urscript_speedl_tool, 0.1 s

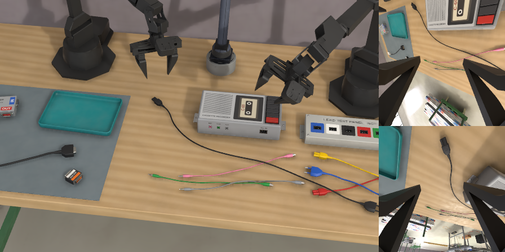R -100 1219 1470, 3 97 -25, 93 7 35, 66. L 208 1137 1280, -55 83 13, 81 56 -16, 66. Camera 1368, 0 70 71, 100 0 0

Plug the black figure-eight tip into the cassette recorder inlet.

speedl(in_tool([0.167, 0.027, 0.106, -0.37, -0.49, -1.03]), a=5) # right
rq_move(0) # right
speedl(in_tool([-0.068, 0.019, 0.035, 1.23, -0.09, 0.09]), a=5) # left
rq_move(0) # left
